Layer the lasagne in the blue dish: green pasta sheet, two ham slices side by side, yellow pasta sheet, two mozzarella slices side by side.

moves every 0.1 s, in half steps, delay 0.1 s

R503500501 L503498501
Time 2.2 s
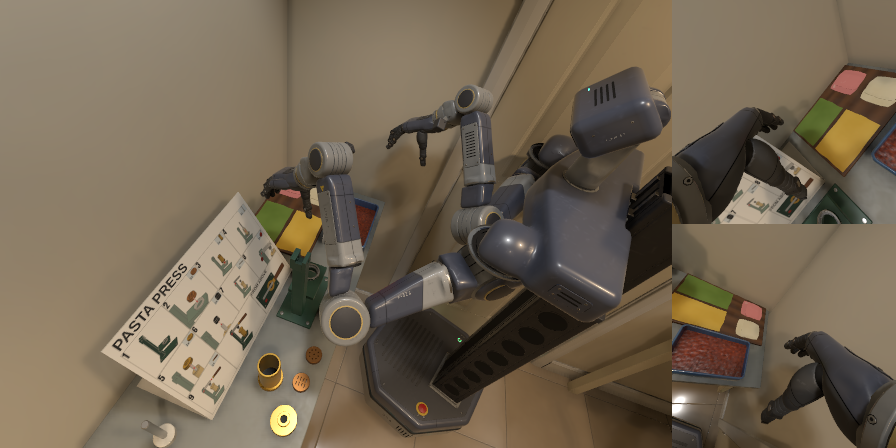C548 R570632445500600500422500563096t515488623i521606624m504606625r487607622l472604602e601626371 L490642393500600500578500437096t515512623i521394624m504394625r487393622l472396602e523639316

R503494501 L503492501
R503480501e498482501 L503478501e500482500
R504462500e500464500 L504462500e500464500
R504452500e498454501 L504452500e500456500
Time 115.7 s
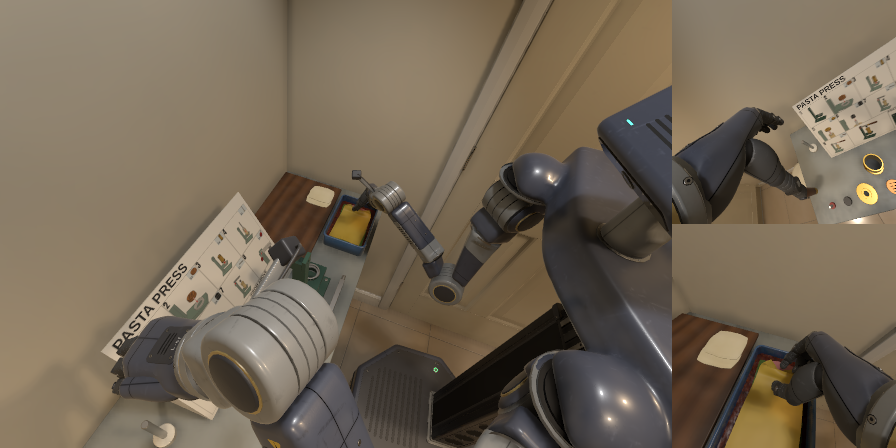C548 R541681437461590518541500591012t515528624i515566625m506544574r490541566l479539560e602681364 L471602279499600500597500475096t515512623i521394624m504394625r487393622l472396602e527604224

R502498502
hold
R502500500500498500500t500496500i500504500
R502500504504486496500t500488500i500512500
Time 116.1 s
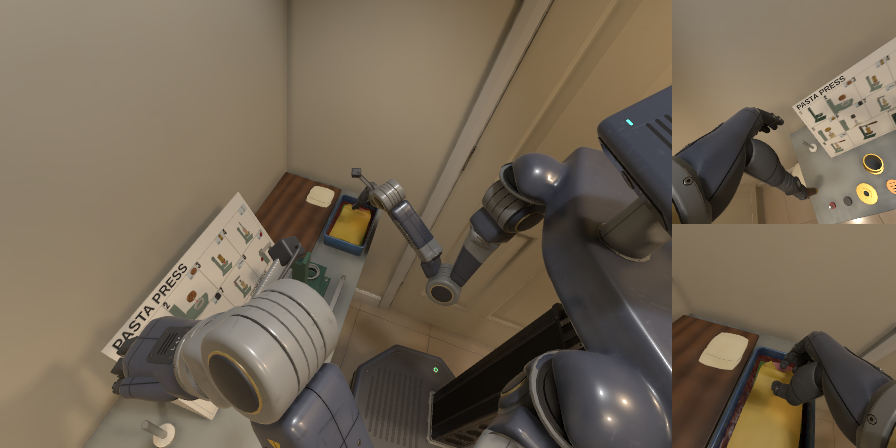C548 R541680437461590518541500591012t515528624i515566625m506544574r490541566l479539560e601681364 L471602279500600500597500475096t515512623i521394624m504394625r487393622l472396602e527604224

R503502508505474491500t500487500i500513500
R505502510505468489500
R507500509505468487500
R505500510507468487500
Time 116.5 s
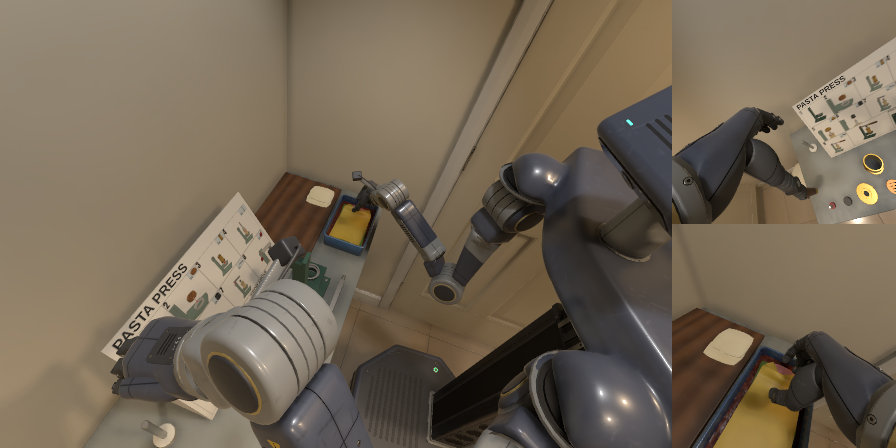C548 R541681439464592513522494597031t515515624i515579625m506544574r490541566l479539560e605681366 L471602279500600500597500475096t515512623i521394624m504394625r487393622l472396602e527604224

R503502510507468487500
R505502510505468489500
R505502508505468489500
R505502508505468487500
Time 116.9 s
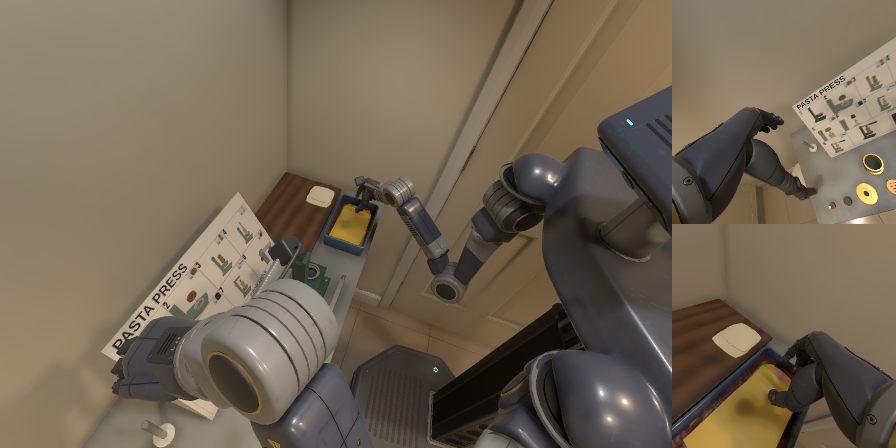C548 R542681440470595509497489599032t515514624i515579625m506544574r490541566l479539560e607682367 L471602279500600500597500475096t515512623i521394624m504394625r487393622l472396602e527604224

R505502508505468487500
R503504508507468489500
R503504508507468489500
R505504508505468487500
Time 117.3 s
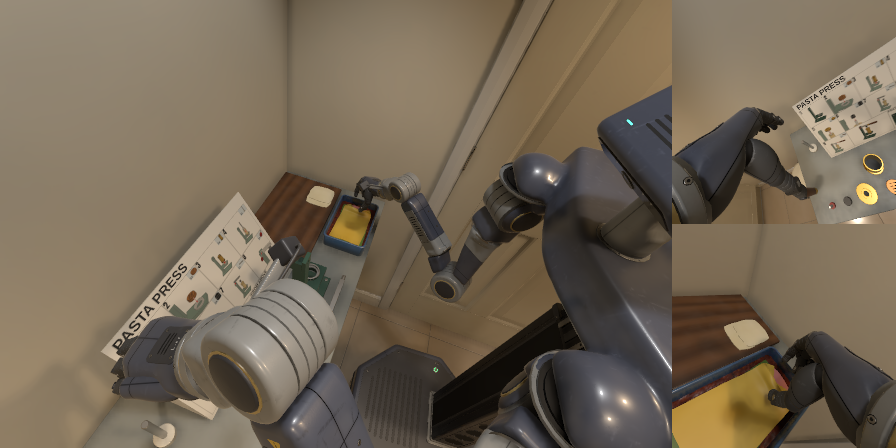C548 R543682442477597507471487595032t515514624i515579625m506544574r490541566l479539560e606682367 L471602279500600500597500475096t515512623i521394624m504394625r487393622l472396602e527604224

R505504508505468487500
R503504506507468487500
R503504506507468489500
R503504506505468489500
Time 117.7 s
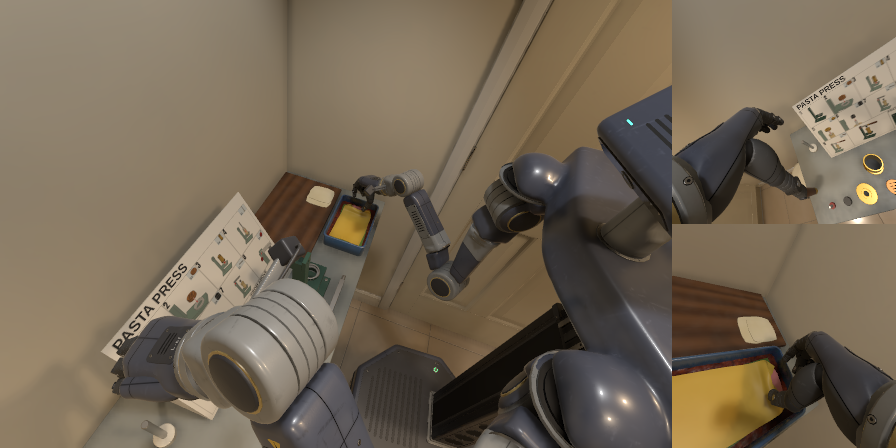C548 R543683443485599507448487584032t515514624i515579625m506544574r490541566l479539560e603681368 L471602279500600500597500475096t515512623i521394624m504394625r487393622l472396602e527604224

R503506506505468487500
R502506504505468487500
R502506504507468487500
R505506506507468487500
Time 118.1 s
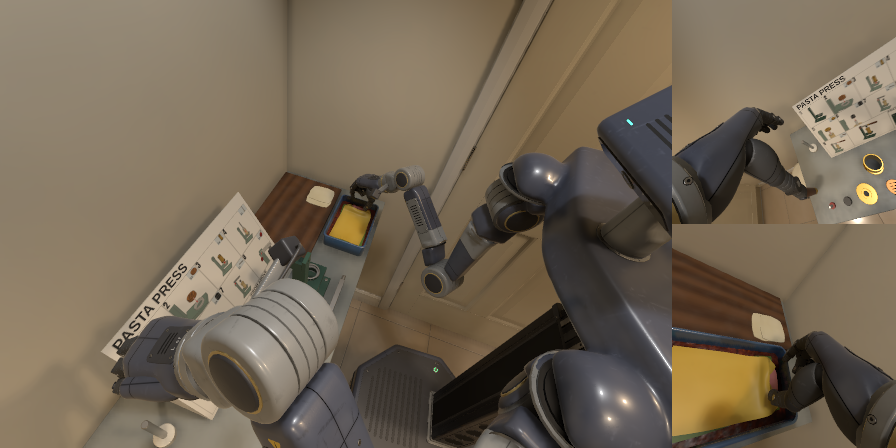C548 R544685444492599507430489571032t515514624i515579625m506544574r490541566l479539560e599681370 L471602279499600500597500475096t515512623i521394624m504394625r487393622l472396602e527604224

R505506506505468489500
R504506504505468489500
R502506504505468487500
R502506502505468487500
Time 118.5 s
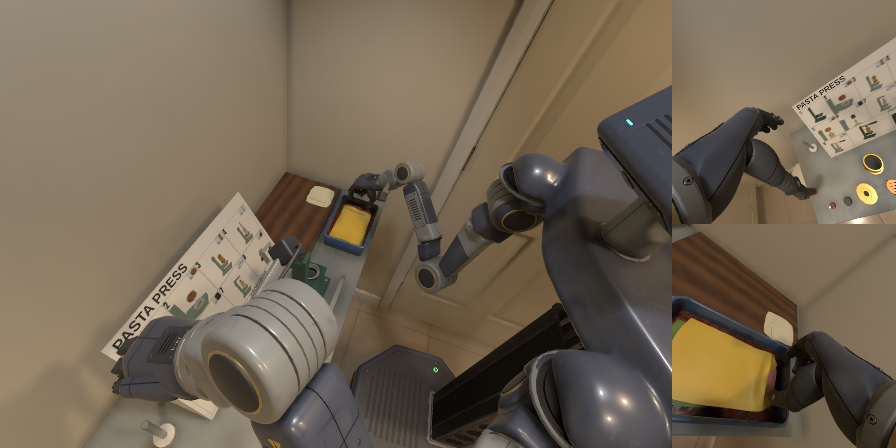C548 R545686446500599511413494548032t515514624i515579625m506544574r490541566l479539560e594679373 L471602279499600500597500475096t515512623i521394624m504394625r487393622l472396602e527604224

R502508502505470489500
R502504502503480494500
hold
hold
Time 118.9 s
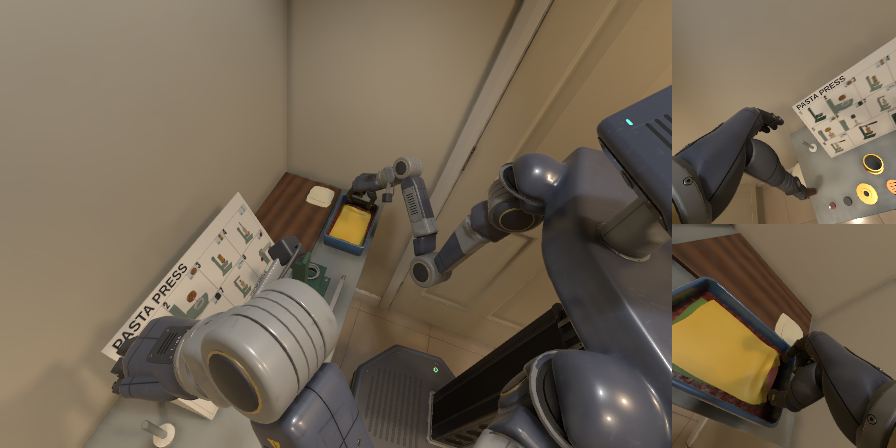C548 R545687446504599514405499532032t515514624i515579625m506544574r490541566l479539560e591679375 L471602280500600500597500475096t515512623i521394624m504394625r487393622l472396602e527604224

hold
R504510502500502500500
R506522501
R506524499
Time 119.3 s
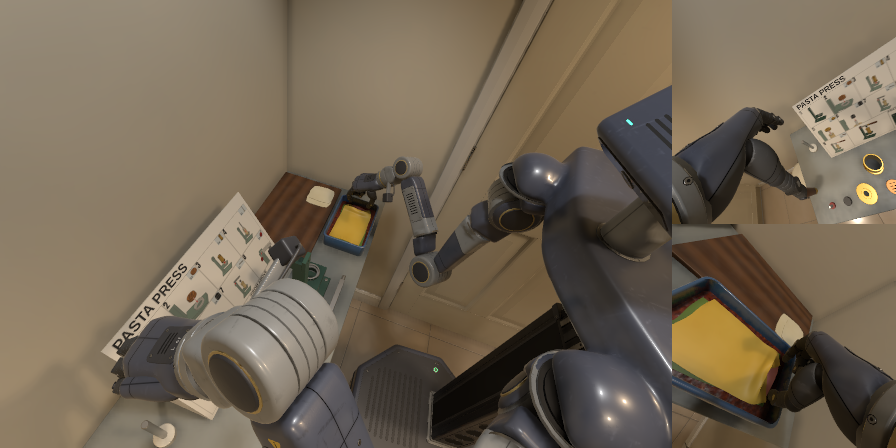C548 R545688446504599514405499532032t515514624i515579625m506544574r490541566l479539560e592679375 L471602279500600500597500475096t515512623i521394624m504394625r487393622l472396602e527604224

R504520500
R502514500
R500510500
hold
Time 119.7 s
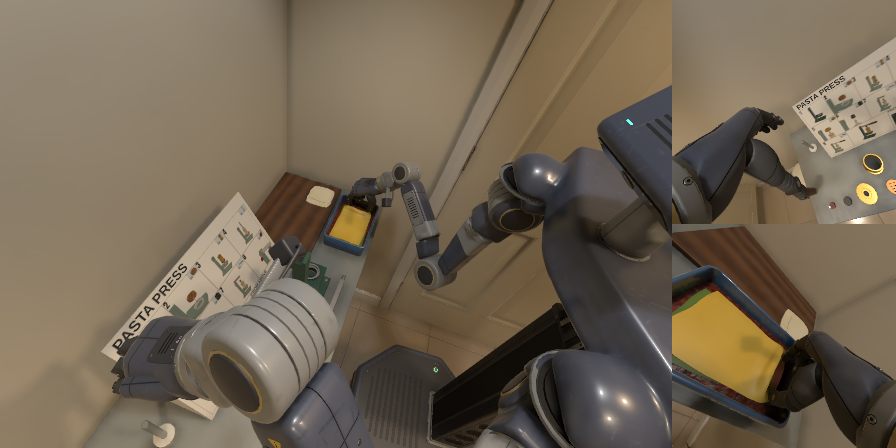C548 R545693446504599514405500532032t515514624i515579625m506544574r490541566l479539560e596680373 L471602279499600500597500475096t515512623i521394624m504394625r487393622l472396602e527604224

hold
hold
R502502502t500492500i500509500
R502502504t500484500i500517500
R503502506t501482499i501518499
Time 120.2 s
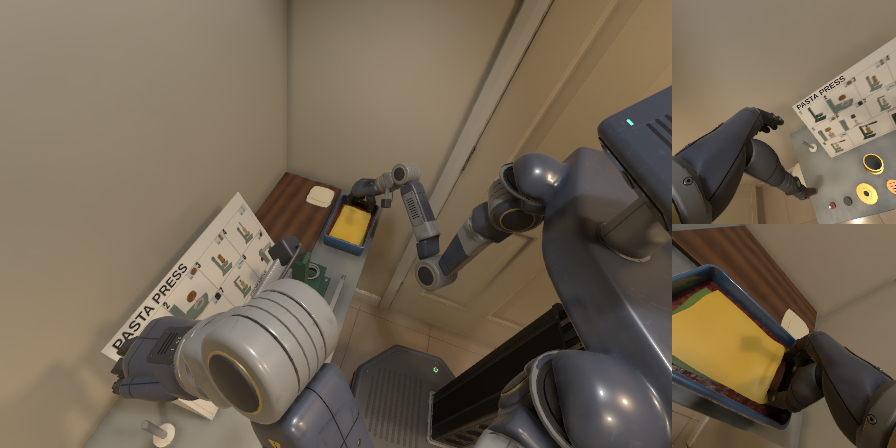C548 R545693446504599514405499532042t515508625i515587626m506544574r490541566l479539560e596680373 L471602279500600500597500475096t515512623i521394624m504394625r487393622l472396602e527604224

R503504508t501485499i501513499
R503504508t500491499i500501500
R503502506t500495499i499495500
R504502504500500500500t500498499
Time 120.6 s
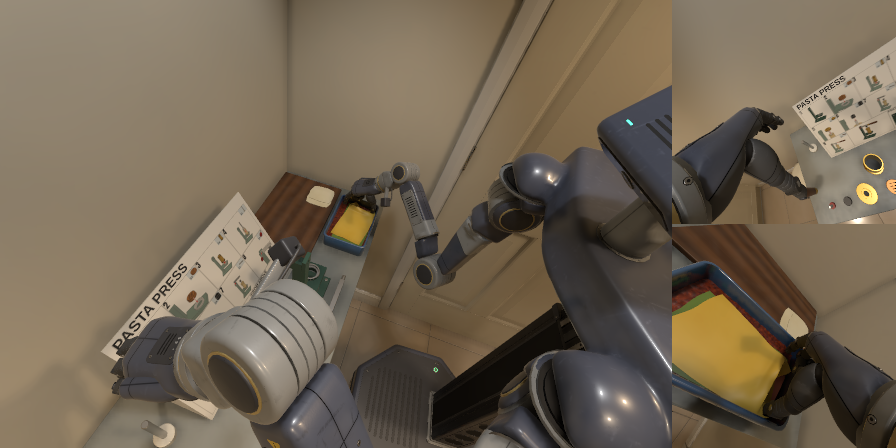C548 R545694448505599514405500532060t515494624i515596625m506544574r490541566l479539560e594680374 L471602279500600500597500475096t515512623i521394624m504394625r487393622l472396602e527604224

R504500504t500501500i500497500
R502492502t499502500e488498499
R502484500t499503500
R500472498t499504500
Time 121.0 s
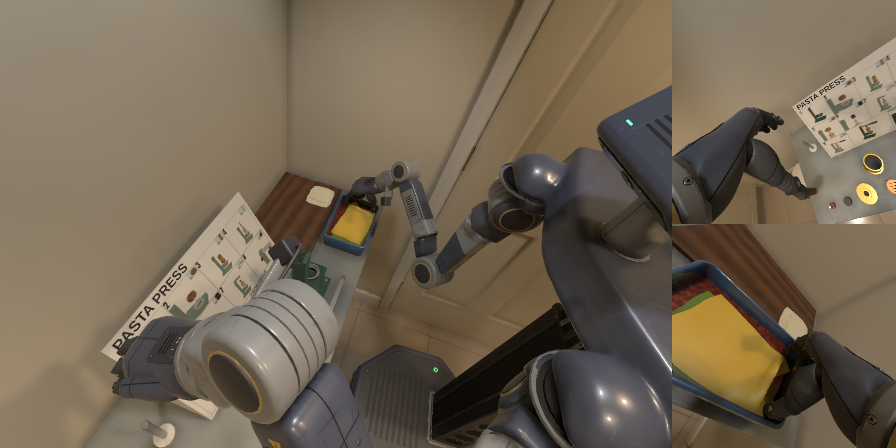C548 R545692448505599514405500532057t515496624i515593625m506544574r490541566l479539560e593679374 L471602280499600500597500475096t515512623i521394624m504394625r487393622l472396602e527604224

R500464498t500504501
R500474498
hold
Rt500501500
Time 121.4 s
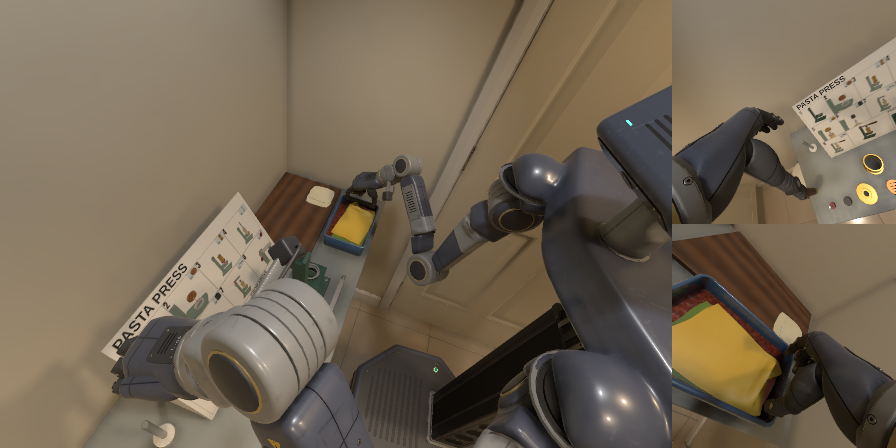C548 R545687448505599514405500532053t515500624i515593625m506544574r490541566l479539560e590678375 L471602280499600500597500475096t515512623i521394624m504394625r487393622l472396602e527604224

hold
R502500498t500504500i500495500
R502504482t500511500i500494500
R500508466i500494500
R500512460t500504500i500494500
R500516460500500500500i500498500
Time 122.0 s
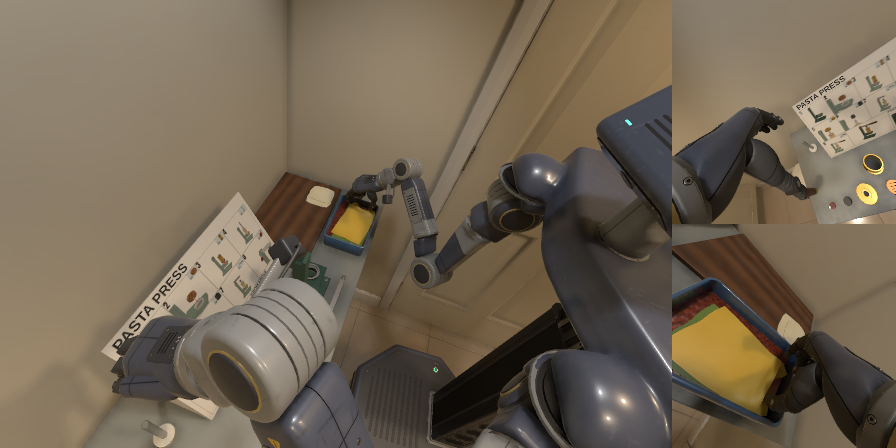C548 R545689443505599514405500532040t515510624i515586625m506544574r490541566l479539560e596680372 L471602280500600500597500475096t515512623i521394624m504394625r487393622l472396602e527604224

R499520472t500506500i500492500m500500499r500500499l500500499
R498520486t500502500i500498500m500500501r499500500l500499500
R499514494t500506500i500492500m500500499l500500499
R500508498t500499500i500502500m500500501r500500501l500500501
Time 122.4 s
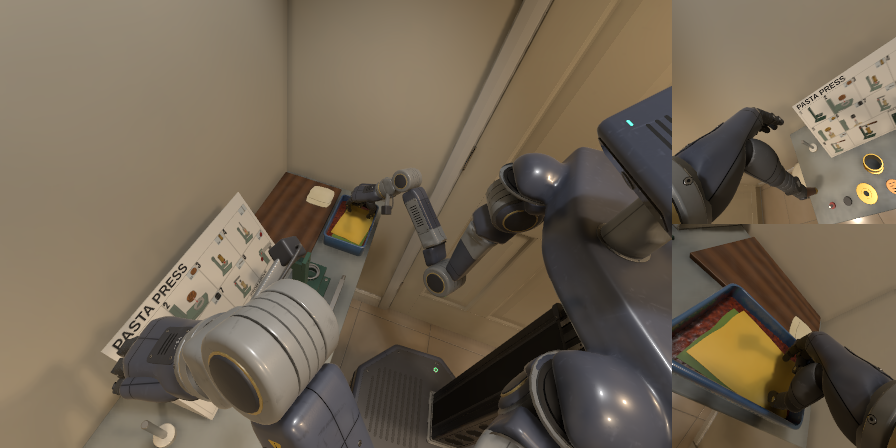C548 R544693437505599514405500532034t515513624i515580625m506544574r490541565l479539559e603681370 L471602279500600500597500475096t515512623i521394624m504394625r487393622l472396602e527604224

R498504498500496500500i500502500
R494502497500492500500t500498500
R491500495500488500500t501498500i500502500
R489500493500488500500i500502500
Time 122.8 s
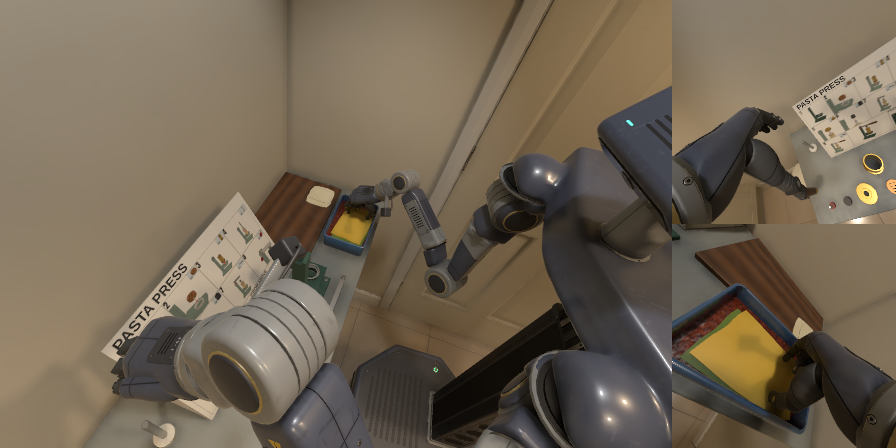C548 R543693437504599515404500529035t514512624i515581625m506544575r490541566l478539560e602681370 L471602279499600500597500475096t515512623i521394624m504394625r487393622l472396602e527604224

R494498497
R500494500i500502500
R502478504
R501466506500502500500
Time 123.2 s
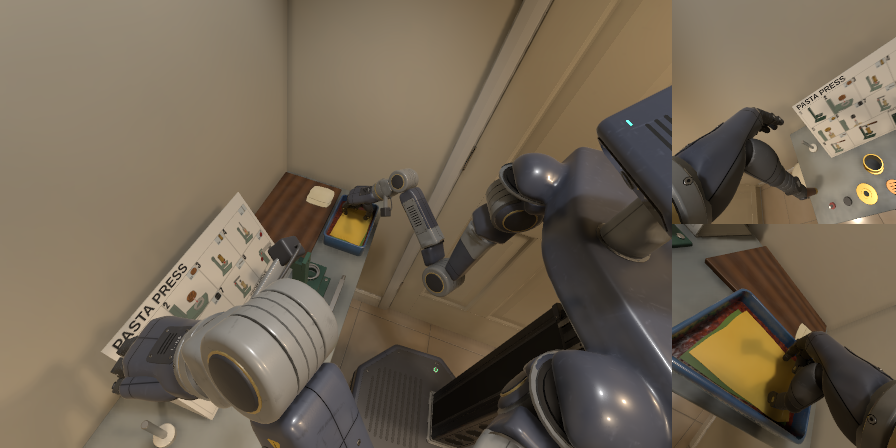C548 R542692436504599515403500525037t515511624i515582625m506544575r490541566l478539560e600681371 L471602279500600500597500475096t515512623i521394624m504394625r487393622l472396602e527604224

R500474504t500501500i500499500
hold
hold
hold
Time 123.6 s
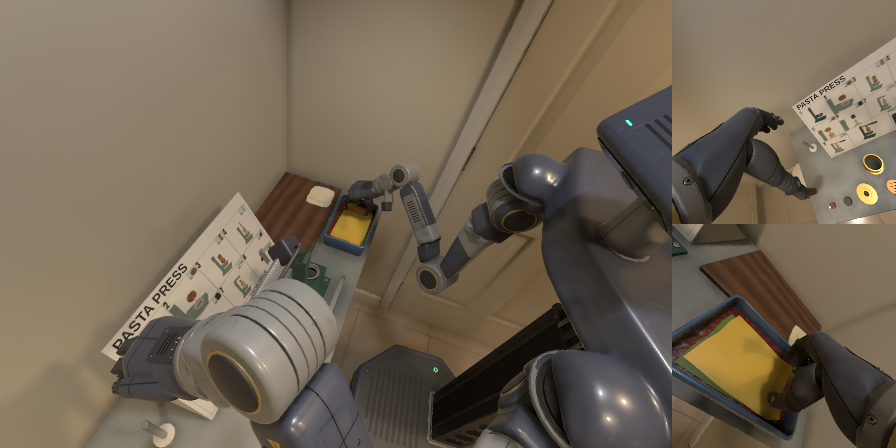C548 R541688437504599515403500525036t515512624i515582625m506544575r490541566l478539560e597680372 L471602279500600500597500475096t515512623i521394624m504394625r487393622l472396602e527604224

R499488506496514504500t500505500i500495500
R493478513495528509500
R490476515493532509500i500495500
R488480517493534509500t500504500i500496500
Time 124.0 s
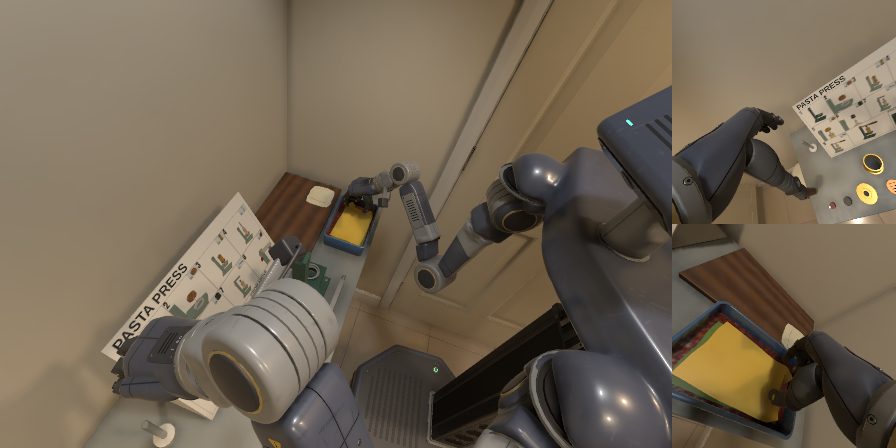C548 R540685438502599512408498538030t515516624i515577625m506544575r490541566l478539560e595680372 L471602279499600500597500475096t515512623i521394624m504394625r487393622l472396602e527604224

R484484520493534509500t500502500m500500499l501500499
R484488520493532509500t500509499i501490499m500500497r500500498l501500498e469490495
R482490522495532509500t500502500i500497500m500500499r500499500l500500499
R482494522495532509500i500501500m500500501l500500501
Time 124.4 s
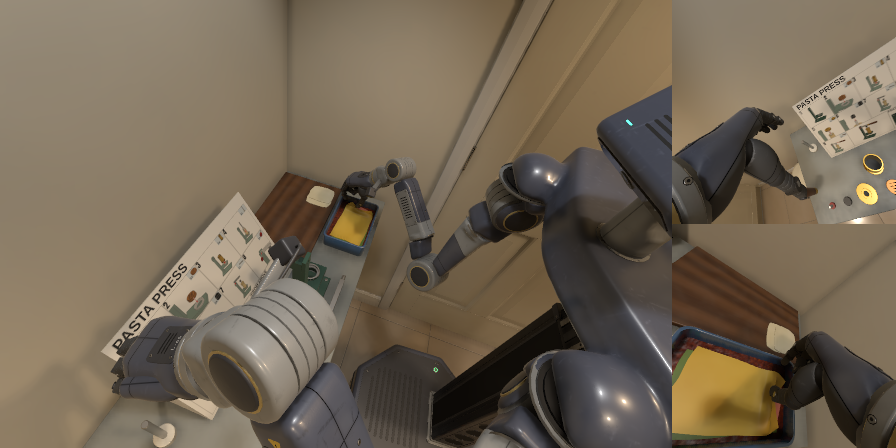C548 R536682443497600506422494563019t515522624i516570625m506544573r490540565l479539559e587677371 L471602279499600500597500475096t515512623i521394624m504394625r487393622l472396602e527604224

R482496522495532509500t500497500r500500501l500500501
R482498522493532509500
R482498522493532509500
R482500522495532509500
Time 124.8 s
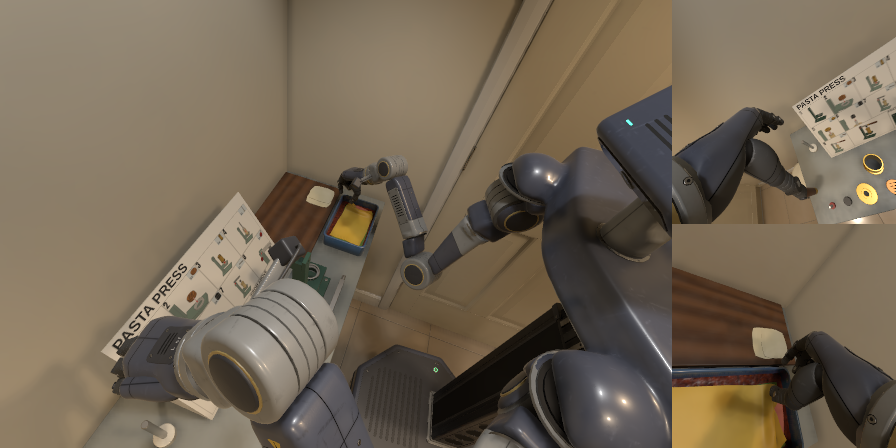C548 R531681448492600502441494580024t515520624i515573625m506544574r490540566l479539560e582675371 L471602279499600500597500475096t515512623i521394624m504394625r487393622l472396602e527604224

R480500522495534509500
R480498522493534509500
R482500522493532509500
R482500522495532509500
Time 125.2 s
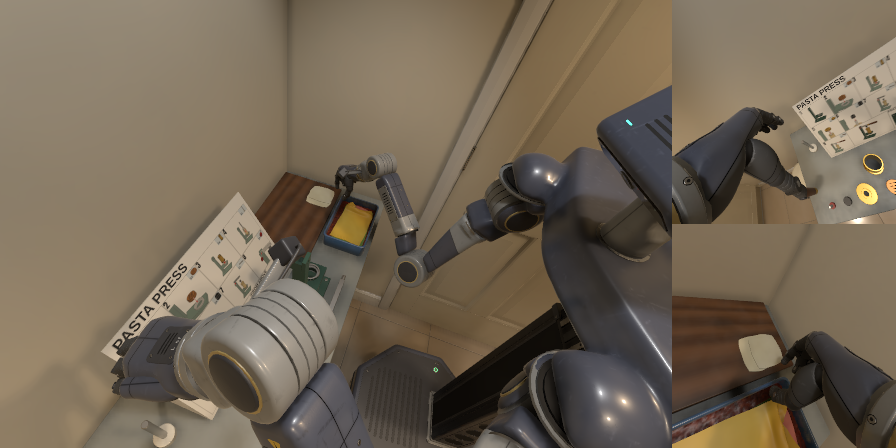C548 R527681452486599500460495592024t515519624i515574625m506544574r490540566l479539560e578673371 L471602279499600500597500475096t515512623i521394624m504394625r487393622l472396602e527604224

R482500520495532509500
R482500520493532509500
R482500520493532509500
R482500522495532509500
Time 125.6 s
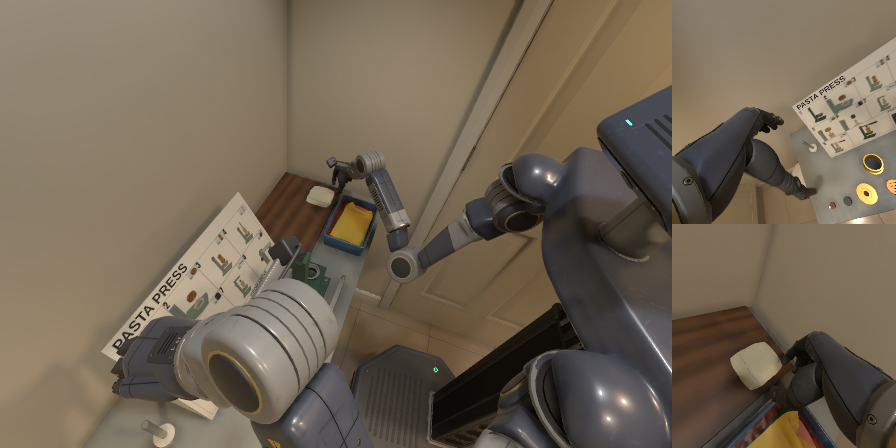C548 R521681457479598499487498599024t515519624i515574625m506544574r490540566l479539560e570668371 L471602279499600500597500475096t515512623i521394624m504394625r487393622l472396602e527604224

R482502522495532509500
R484504522493532509500
R486506524493534509500
R487510526493532507500
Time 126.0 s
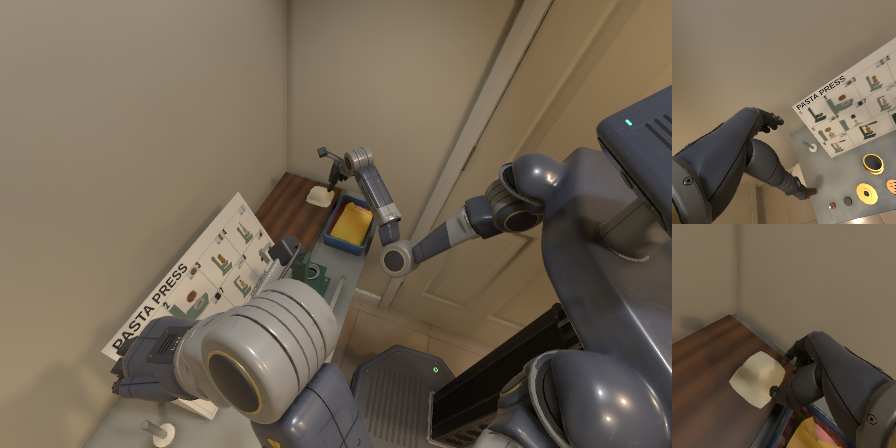C548 R517682462472596500513503599024t515519624i515574625m506544574r490540566l479539560e564664373 L471602279499600500597500475096t515512623i521394624m504394625r487393622l472396602e527604224

R485518530494528505500
R486526534494522505500
R493528529496516502500
R500522520498510502500
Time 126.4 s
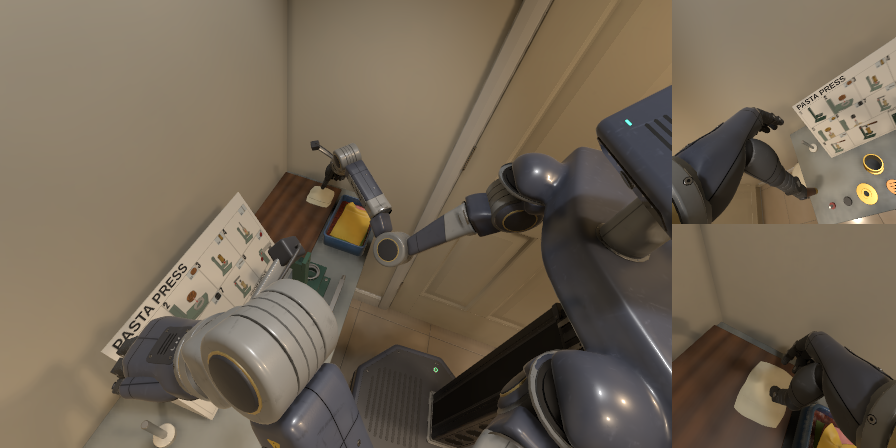C548 R514688469470595501529508595024t515519624i515574625m506544574r490540566l479539560e560660377 L471602280500600500597500475096t515512623i521394624m504394625r487393622l472396602e527604224

R501512510
hold
R502498500500500500500
hold
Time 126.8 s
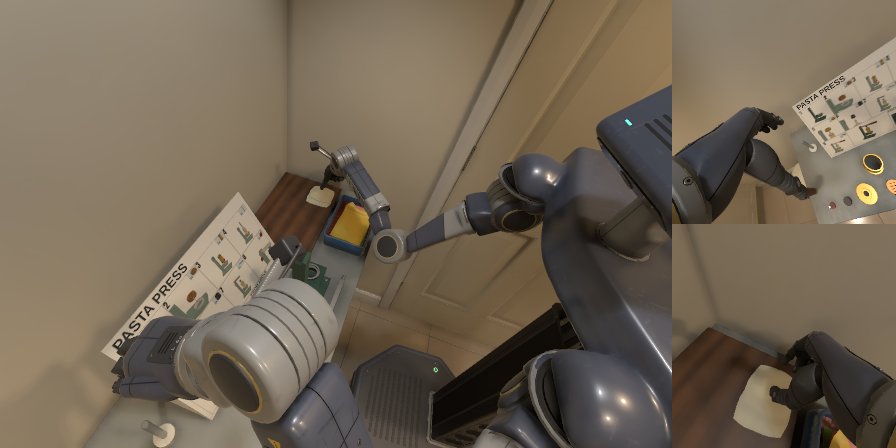C548 R514689470469595501531509595024t515519624i515574625m506544574r490540566l479539560e560660378 L471602279499600500597500475096t515512623i521394624m504394625r487393622l472396602e527604224

R502500500
R502512502
R500522502502500500500e502502498
R500528504e502502498
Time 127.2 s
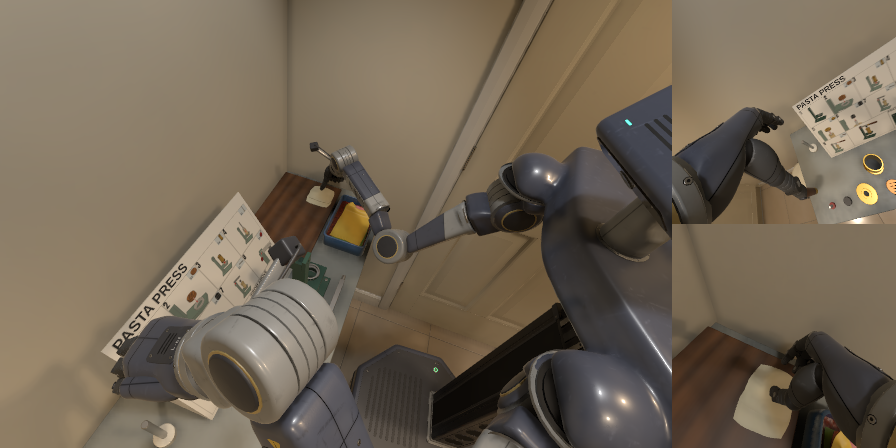C548 R514691471469595502531508595024t515519624i515574625m506544574r490540566l479539560e560660378 L471602279500600500597500475096t515512623i521394624m504394625r487393622l472396602e527604224

R502528502
R504522502
R502516500
R502508500
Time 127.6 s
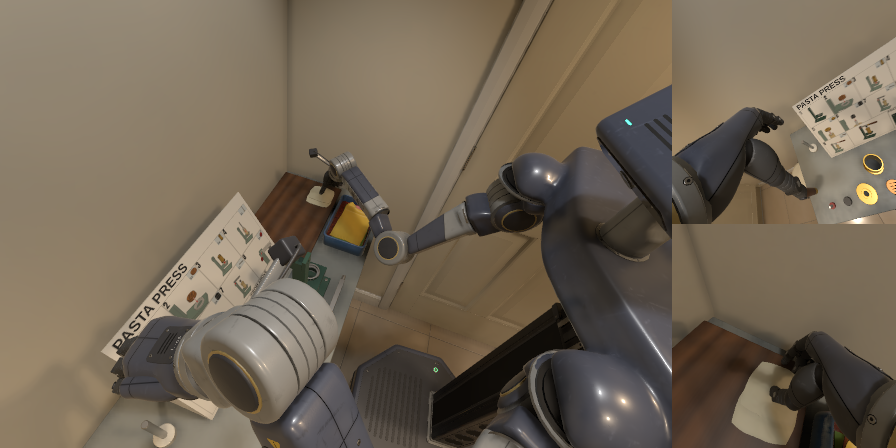C548 R514697471469595503531508595024t515519624i515573625m506544574r490540566l479539560e562661378 L471602280500600500597500475096t515512623i521394624m504394625r487393622l472396602e527604224

R502504500500500498500
hold
Ri499501500
Rt500504500i499498500
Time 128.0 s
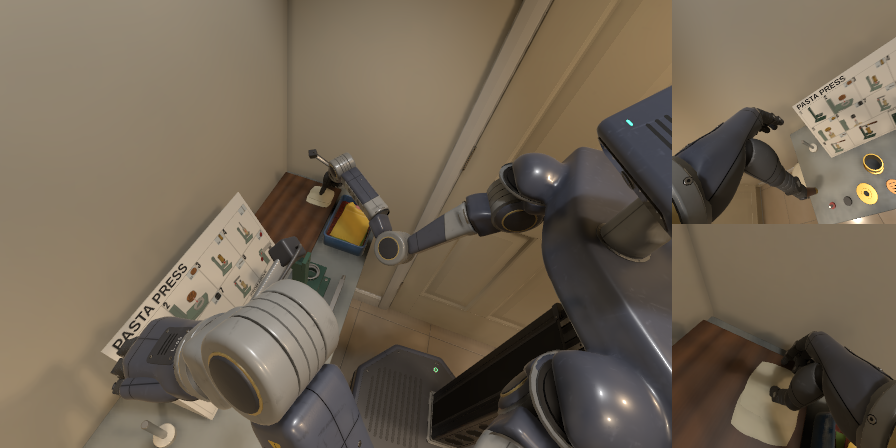C548 R514697471470595503531507595024t515519624i515573625m506544574r490540566l479539560e562661378 L471602279499600500597500475096t515512623i521394624m504394625r487393622l472396602e527604224

R499502494t500511500i500490500
R499502490494500503500t500504500i500497500m500500499r500500499
R499504488492498503500t500507499i501492499m500500497r500500497l500500498
R499502488492498501500t500509498i501490498l501500497
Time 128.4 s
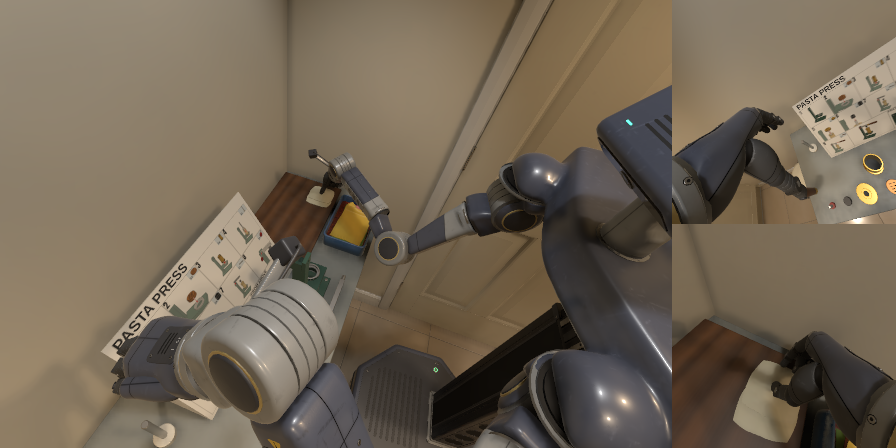C548 R513697470469595501531509595014t515527624i516568625m506544573r490540565l479539559e561661377 L471602279500600500597500474096t515512623i521394624m504394625r487393622l472396602e527604224

R499502490494500501500m500500497r500500497
R499502494496500502500m500500497r500500497l501501497
Rt500501500i500499500m500500497r500500497
Rt500498501i499502501m500500497r500500497l500500498
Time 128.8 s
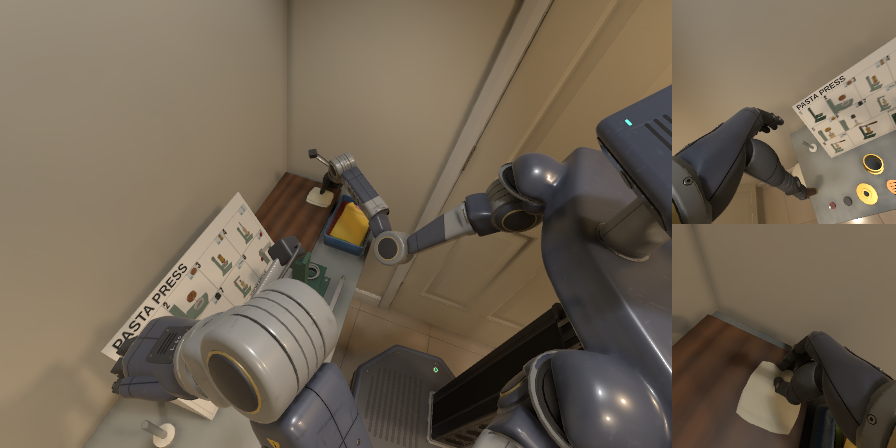C548 R513697468468595498530512594003t515534623i516560624m506544569r490540561l479540555e561661377 L471602279500600500597500475096t515512623i521394624m504394625r487393622l472396602e527604224

Ri499501501m500500497r500501498l500501498
Rt500500501m500500499l500501499
R502500500t500502500i500498500
Rt500504499i500497499r499501500
R502496500504500498500t500501500i500499500m500500501r499501501l500500501
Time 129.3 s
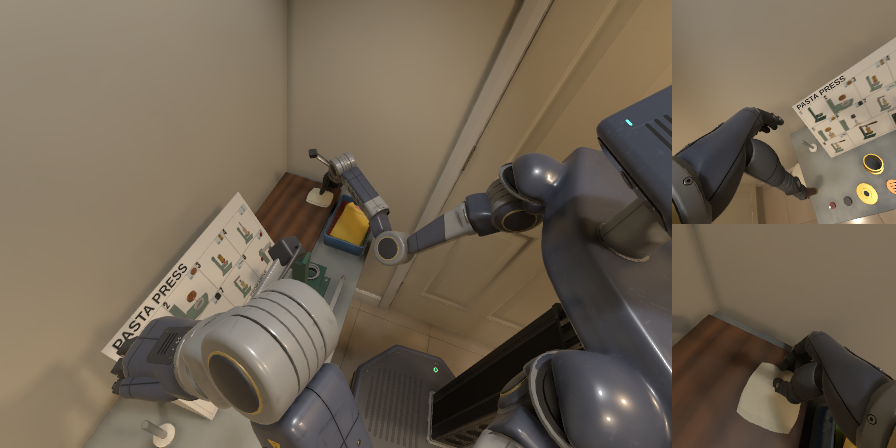C548 R513697468468595498530512594004t515533624i516560625m506544567r491541559l479541554e561661377 L471602279499600500597500475096t515512623i521394624m504394625r487393622l472396602e527604224

R502490498510500497500t500494501i500506501m500500502r500500503l501499502
R503486490514500497500t500487501i499512501m500501504r500499505l500499504
R508484477514500497500t500487501i499512501m500501504r500499505l500500503
R514490466512500497500m500501503r500499503l500500502
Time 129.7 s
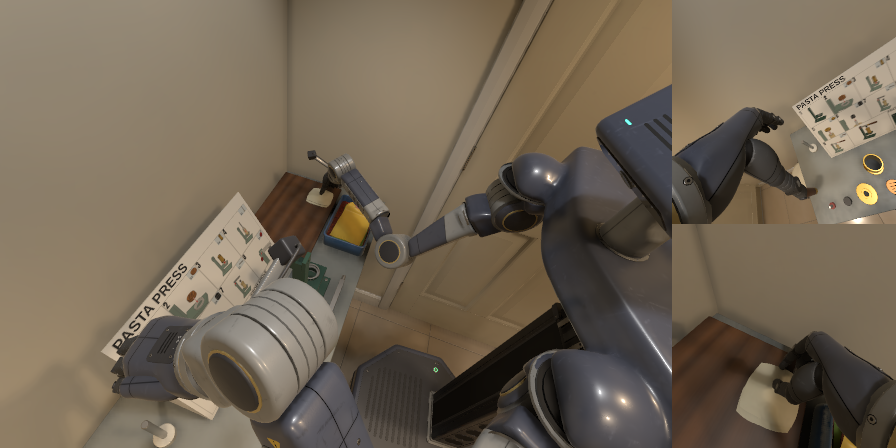C548 R513695467471595505531504595015t515526624i515568625m506544570r490540563l479540557e564663373 L471602280500600500597500475096t515512623i521394624m504394625r487393622l472396602e527604224

R520498462508500497500m500500502r500500502l500500502
R517506470504500498500m500500502
R510510485l500499501
R506510495m500499501
